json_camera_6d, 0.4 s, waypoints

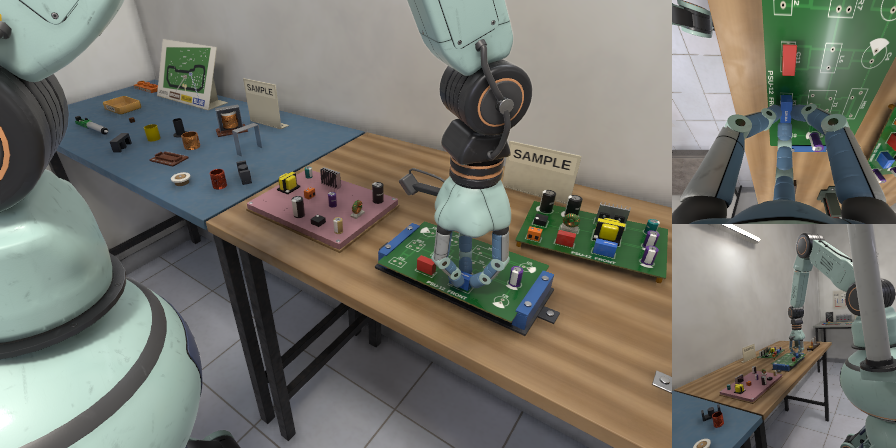R 177 67 619, 8 82 56, 93 -27 26, 12, tips 0 -11 149, 13 10 148, -12 8 148. Base. Camera 467, -6 -83 -55
{"arm": {"position": [0.177, 0.067, 0.619], "rotation": [-0.369, -0.496, 0.786, 0.926, -0.273, 0.263], "gripper": 0.012, "thumb": [0.000, -0.011, 0.149], "index": [0.013, 0.010, 0.148], "middle": [-0.012, 0.008, 0.148]}, "base": [0.000, 0.000, 0.000]}

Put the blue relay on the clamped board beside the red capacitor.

{"arm": {"position": [0.177, 0.067, 0.621], "rotation": [-0.369, -0.496, 0.786, 0.926, -0.273, 0.263], "gripper": 0.000, "thumb": [0.000, -0.003, 0.146], "index": [0.007, 0.004, 0.145], "middle": [-0.007, 0.004, 0.146]}, "base": [0.000, 0.000, 0.000]}
